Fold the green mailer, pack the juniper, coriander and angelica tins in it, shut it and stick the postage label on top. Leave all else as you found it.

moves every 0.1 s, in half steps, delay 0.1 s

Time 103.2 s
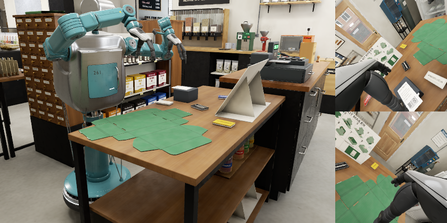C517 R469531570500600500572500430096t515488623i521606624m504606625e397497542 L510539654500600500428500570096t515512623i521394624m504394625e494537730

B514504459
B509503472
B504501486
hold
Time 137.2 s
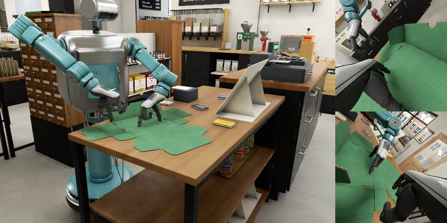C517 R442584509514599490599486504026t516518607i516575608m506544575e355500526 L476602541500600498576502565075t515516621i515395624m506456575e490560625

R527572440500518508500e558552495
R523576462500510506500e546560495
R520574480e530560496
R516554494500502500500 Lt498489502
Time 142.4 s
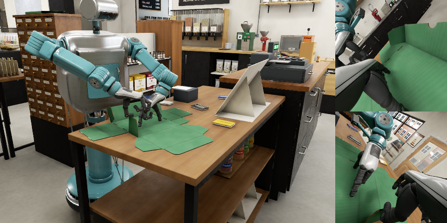C517 R466584511525597499597475499026t516518606i516575608m506544575e369516525 L476602541500600498575502566073t515514621i515397625m506456575e490560625

R484496482t501500500
R500504494500500502500
R504504496 Lt496492501
hold
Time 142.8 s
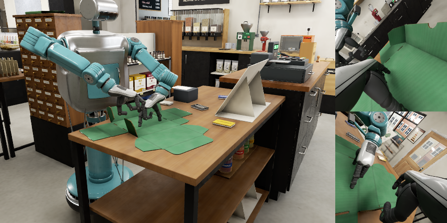C517 R462582507521598499598479497026t516518606i516575608m506544575e366512524 L476602541499600498575502566073t515515621i515398625m506456575e490560625

hold
hold
hold
hold
hold
hold
Lt496491502
hold
hold
L502544506
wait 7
Lt496491501
hold
hold
hold
hold
hold
hold
Lt497492502
hold
Lt497491502
hold
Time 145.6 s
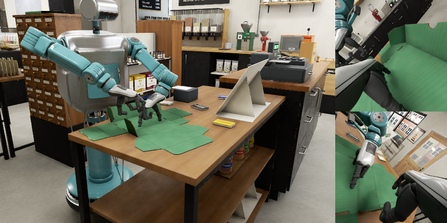C517 R462582507521598499598479497026t517518606i516575608m506544575e366512525 L476602541499600497575502566074t515515621i515398625m506456575e490561625

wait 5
Lt497491501
Re492508498
Re488522494
R502506496e486532492
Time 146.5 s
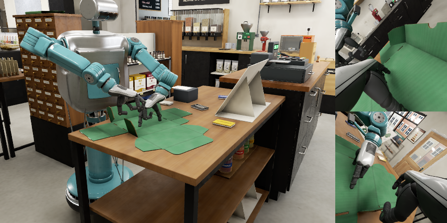C517 R462582508521598499598479497026t517518606i516575608m506544575e366512524 L476602541499600497575502566073t515515621i515398625m506456575e490561625

Re482534494
Re484540494
Re488544494
Re486546496 Lt497491502
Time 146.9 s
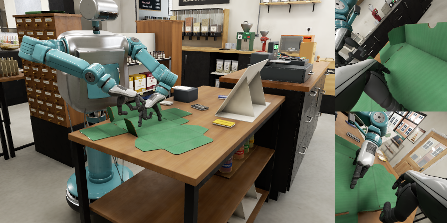C517 R462582508521598499598479497026t517518606i516575608m506544575e362520523 L476602541500600498575502566073t515515621i515397625m506456575e490561625

Re488548498
Re490550500
Re492552502
Re496554504
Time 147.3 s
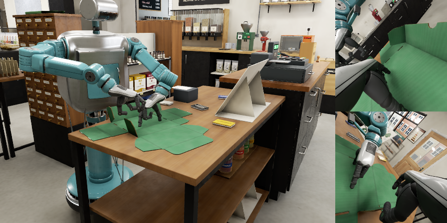C517 R462582507521598499598479497026t517518606i516575608m506544575e360529522 L476602541499600497575502566073t515515621i515398625m506456575e490561625

Re498554508
Re502554510
Re504554512 Lt497490502
Re508554514
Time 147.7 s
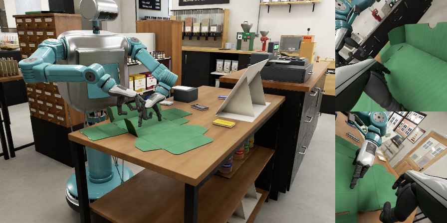C517 R462582507521598499598479497026t517518606i516575608m506544575e359540524 L476602541499600497575502566073t515515621i515398625m506456575e490560625

Re512554516
Re516554520
Re518554522
Re522552526
